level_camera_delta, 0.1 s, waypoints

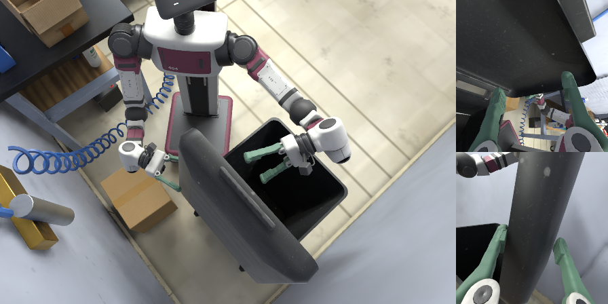R -109 1014 250, 91 -10 -39, -40 -9 -91, 83. L 108 803 220, -86 37 -35, -47 -84 27, 100. Camera 2014, 4 95 31, 100 -4 0

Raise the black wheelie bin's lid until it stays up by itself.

R478502479506501487499 L490547527495512492500
